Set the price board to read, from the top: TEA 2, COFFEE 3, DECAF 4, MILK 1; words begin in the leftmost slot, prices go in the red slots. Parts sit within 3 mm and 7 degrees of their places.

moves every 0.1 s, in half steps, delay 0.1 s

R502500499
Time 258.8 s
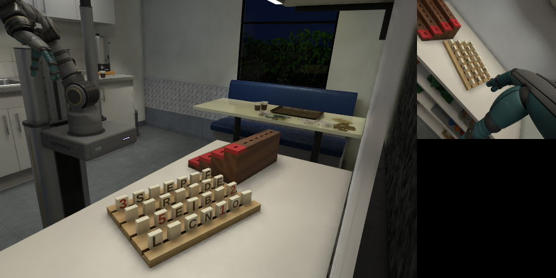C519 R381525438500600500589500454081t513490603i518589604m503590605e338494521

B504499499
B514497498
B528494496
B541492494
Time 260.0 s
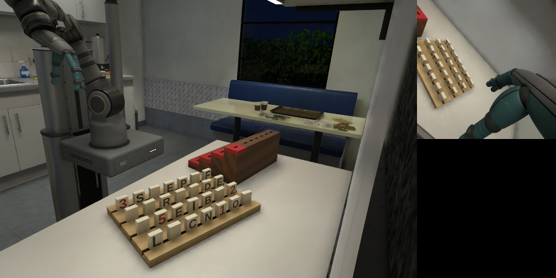C519 R416525403500600500586500449081t513490603i518589604m503590605e377494489

B520496496
hold
hold
hold
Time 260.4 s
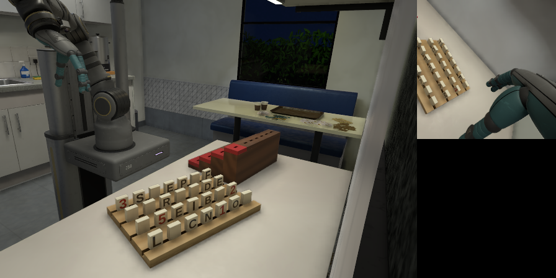C519 R419525399500600500586500448081t513490603i518589604m503590605e381494485

hold
hold
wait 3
Ri498500500m500490501
Ri497500500m500463490
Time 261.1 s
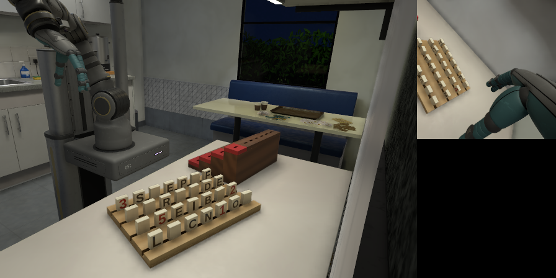C519 R419525400500600500586500448081t513490603i518589604m503589605e380494485

Ri496500500m501450470
Rm502461461
Ri498500500m502481469
Rm501495485
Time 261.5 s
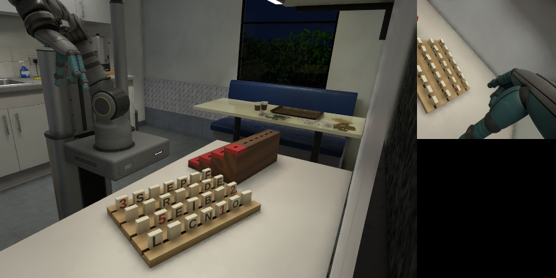C519 R419525400500600500586500448062t513490603i514589604m505539574e380494485

Rm500498494
Rm500500496
R507504500500506503500t500505501i499496501m500500497
R518512502498516504500t500510501i499490501
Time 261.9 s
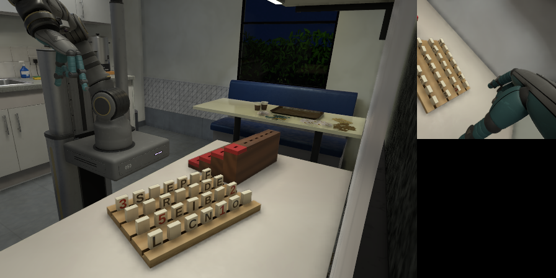C519 R419525400500600500586500448061t513489603i513589604m505537564e381494486

R538522505497532510500t500512501i500489501
R559534508498552514500t500513500i500488500
R580544510498570521500t500512500i500488500
R596556511500586524500t500512500i500487500
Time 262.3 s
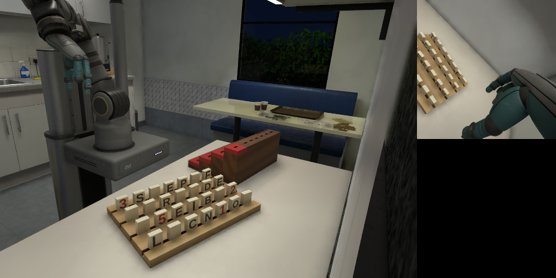C519 R425529401494600499573504432040t513504605i513575605m505537563e387491491

R607564513502594528500t500513500i500487500
R611570512507598527500t500512500i500488500
R613574511511600526500i500495500
R612576510514600524500t500507500i500495500
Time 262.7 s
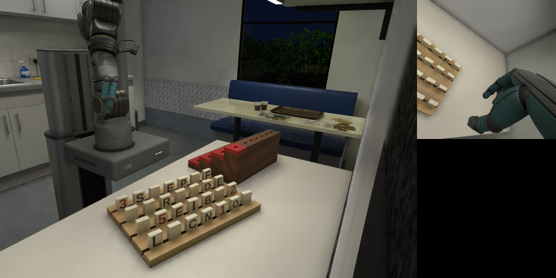C519 R442539403479597509526515405018t513518605i513560605m505536562e403488488

R609578509518602522500t500503500i500496500
R606580509521600519500t500499500i500499500
R605580510523602516500t500504499i501494499m500500499
R603578511525600512500t500501500i500499500m500501500
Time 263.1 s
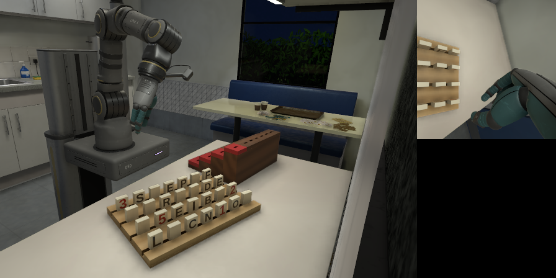C519 R460552406479592533467525409013t513521605i513557605m505536562e426492470

R600574510527600508500t500503499i500497499m500500499
R596570511528596502500t500506499i500495499m500500498
R586564511528588498500t499500500i500501500m500500501
R573556510524576496500t500499501m500500501
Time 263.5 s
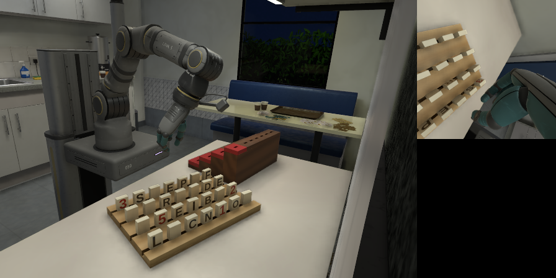C519 R478565408501585553422534447007t513525604i513552604m505537561e444508454

R557544509518560495500t500497501
R541532506512542496500
R525520504508526497500
hold
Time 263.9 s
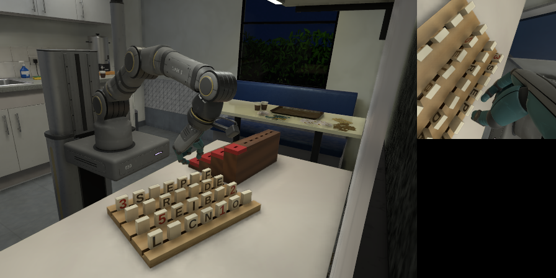C519 R488572410521579558410539480010t513523605i513555605m505537562e448517448

hold
hold
R496502481492492503500
R494504460485480506500
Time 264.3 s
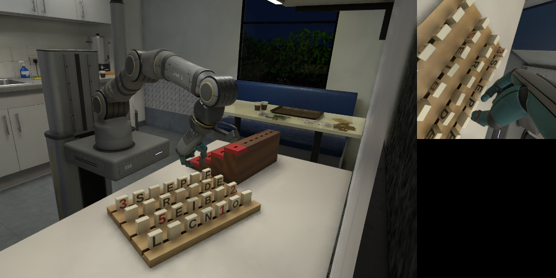C519 R489573410524578558410540483011t513523605i513555605m505537562e448517448

R493510427472462509500
R495512399462448509500
R501516372451436507500
R511518355445428505500
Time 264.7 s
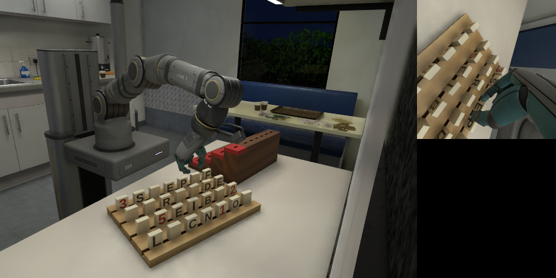C519 R487575397508587548415531458011t513523605i513556605m505537562e452525445

R522518350441426500500
R531518356444426493500
R537518374450434488500
R535516397459446487500
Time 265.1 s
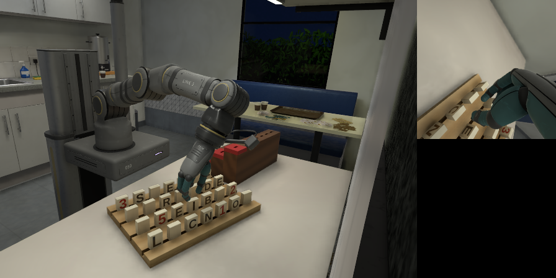C519 R490578372495598519441512420011t513523605i513556605m505537562e453529444

R530512428469460487500
R523508452479472490500
R513502474
R506500488495494496500
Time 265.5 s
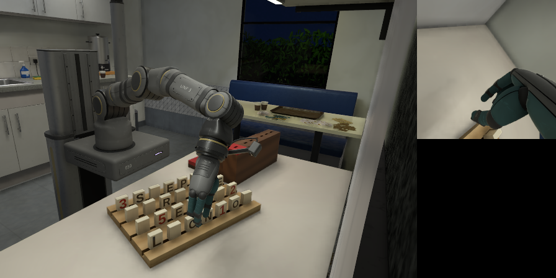C519 R495581360499600501461501408011t513523605i513556605m505537562e452528444

hold
hold
hold
R487502502505490497500
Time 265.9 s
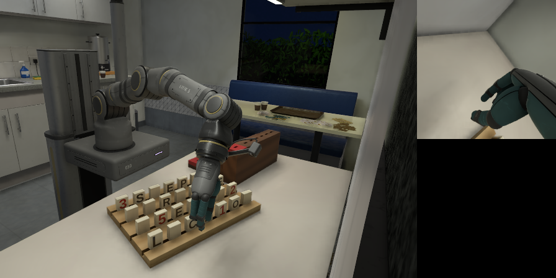C519 R496581359500600500463500407011t513523605i513556605m505537562e452528444

R471504508511480492500
R443508520521466488500
R422510535527454486500
R402514552530442487500
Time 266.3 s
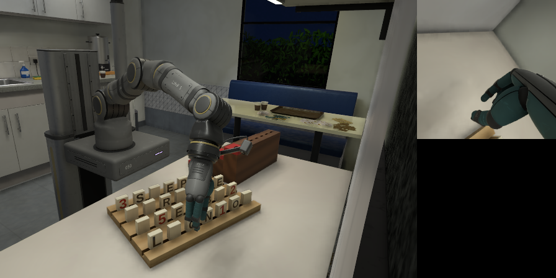C519 R490582361504600508475509404011t513523605i513556605m505537562e445516446

R388516564527434486500
R380518572518430487500
R376518574508428487500
R382520573494426485500
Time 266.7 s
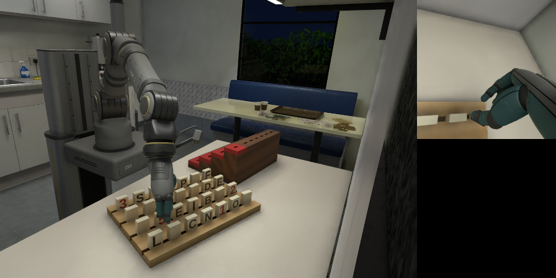C519 R472585372505597523513522403011t513523605i513556605m505537562e425501449

R394520572485428481500
R417522566478436479500
R438522558478448479500
R463518545483464483500
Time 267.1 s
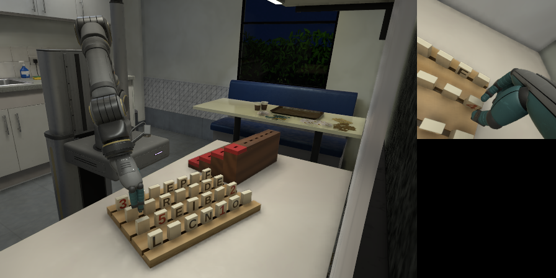C519 R455588384508598517552510415011t513523605i513556605m505537562e405495455

R479512532488476486500
R491506519494486492500
hold
hold
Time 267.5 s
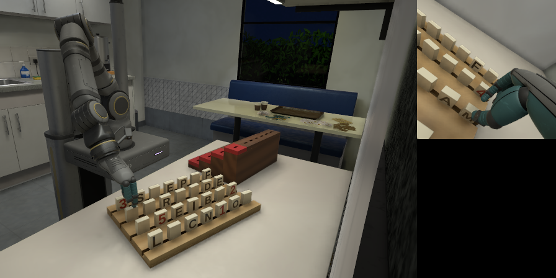C519 R451590389513599511564500423011t513523605i513556605m505537562e396496456

hold
hold
R500514500500498500500
R502528499500496500500
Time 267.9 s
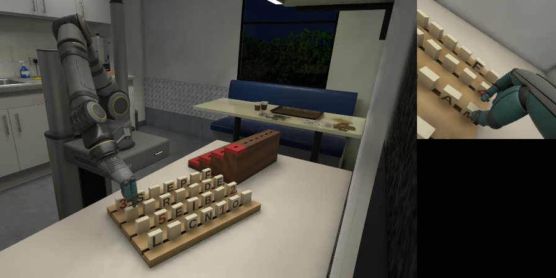C519 R451590389513599511565500424011t513523605i513556605m505537562e396496455

R502534499
R502530499t500504500i500499500
Rt500506500i500497501
Rt500505500
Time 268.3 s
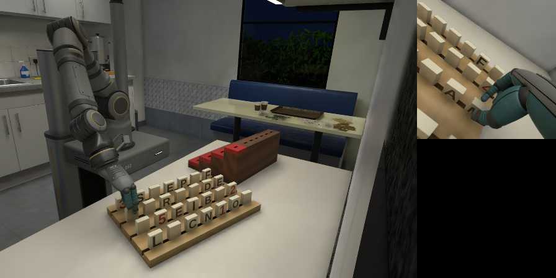C519 R451596389513598511566500425008t513526605i513555605m505537562e394499452

Ri500496500
Rt500504499i500496499
Rt500501500
Ri500498500
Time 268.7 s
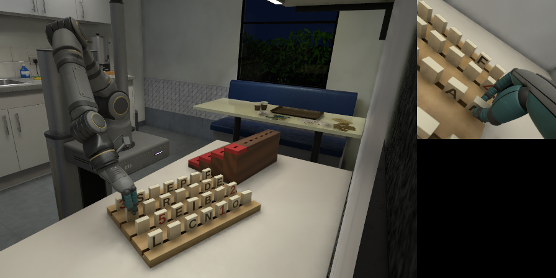C519 R451596389513598511566500425003t513529605i513552605m505537562e394499452

Ri500498500
hold
R500496500i500497499
R500488500t500501499
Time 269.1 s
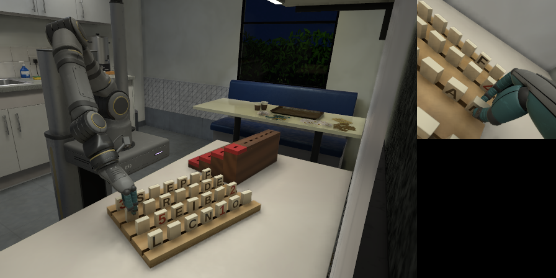C519 R451596389513598511566500425004t513528605i513551606m505537562e394499452

R500470500
R502450499t500502499
R502426499e531466551
R504410499i500498500
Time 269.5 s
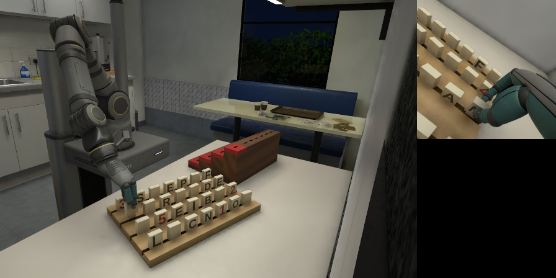C519 R451589389513598511566500425004t513527604i513550605m505537562e396496456

R521410502t500503500
R542418507
R574432514500498500500
R601442522500496500500t500503499
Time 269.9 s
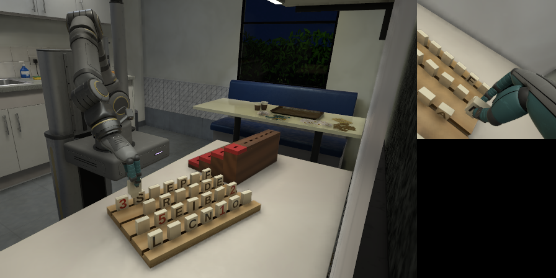C519 R457574390513599511566500425003t513528605i513551606m505537562e404491465

R628452537
R644458548502496499500t500503499
R650462564500496497500t500503499i500497499
R648466575499496498500
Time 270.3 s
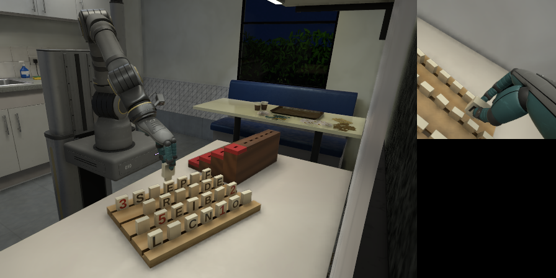C519 R479567397513598512568500426003t513528605i513551606m505537562e411490467

R641472587499496498500
R635474596499496498500t500504499
R626478607
R619480614502496499500
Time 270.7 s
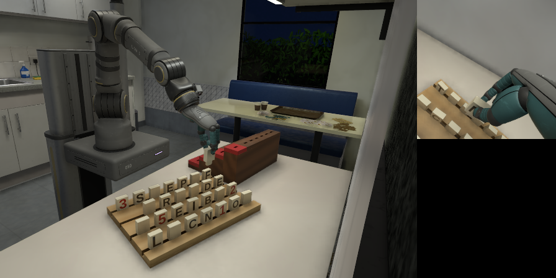C519 R502562413512599511569499428003t512528604i513551606m505537562e417490469

R609484624502496499500i500497498
R602486631
R590488639499496498500
R581490644
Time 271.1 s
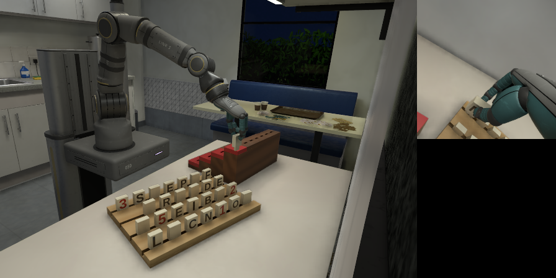C519 R520560435512599512571500430003t512528604i513551605m505537562e424491472

R568492650500496500500
R558494652502496499500t501507498i501494499m500500498
R547498658502496499500t501508497i501493498m500500497
R536502660502496499500t501508498e530506518
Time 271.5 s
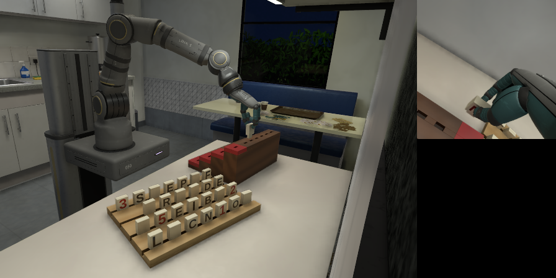C519 R531559460512599512573499431002t513529604i513550605m505537561e429491476

R523510662500496500500m500500497e530508518
R513516662502496499500
R501524663502496499500m500500497
R491532662502496499500
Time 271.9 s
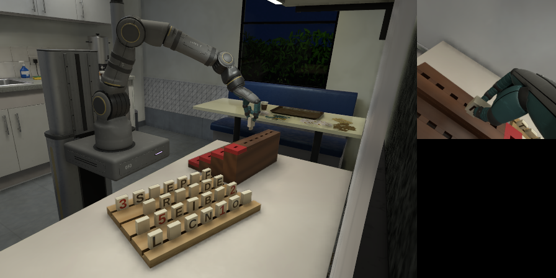C519 R534561488512598512574499433002t513529604i513550605m505537558e434493480

R481542657500496500500
R472548649t501507498i501494498m500500498
R469554627500498500500t501506498m500500498
R470558604500498500500i501495498m500500498
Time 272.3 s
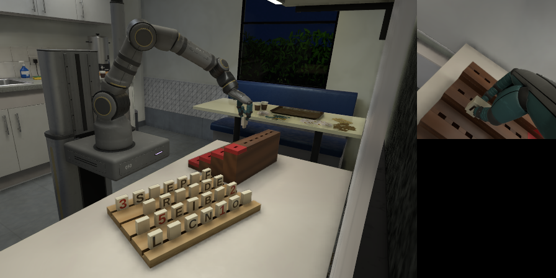C519 R530569514512599512575499434002t513529604i513550605m506537556e440495486

R476558573
R482556547t501507498i501493498
R489546522m500501499
R494538509
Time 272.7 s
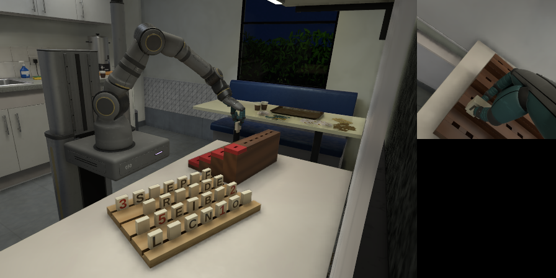C519 R527579525512599512576499435002t513530604i513551605m506537554e444498490

R498522501m500501499
Rm500500499
hold
hold
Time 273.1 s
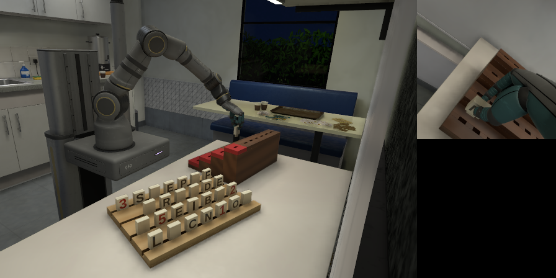C519 R527582525512599512576499435002t513529604i513551605m506538553e446499490

hold
hold
R499498496
R499496496
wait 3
R498524497501502502500
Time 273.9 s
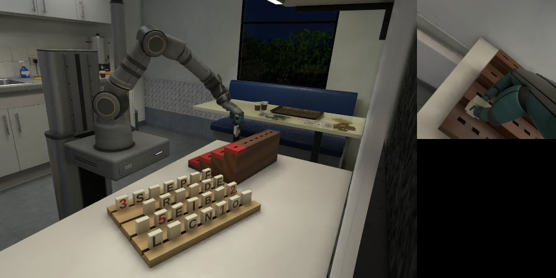C519 R527581525512599512576499435002t513529604i513551605m506538553e445499490

R498546497
R499556498501502502500
R500544500501502502500
R499528498
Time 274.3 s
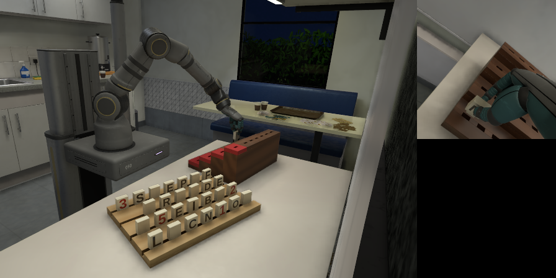C519 R526589525511599512575500434002t513529604i513551605m506538553e449501491

R498516497
R499512498
R499510498
R500508497
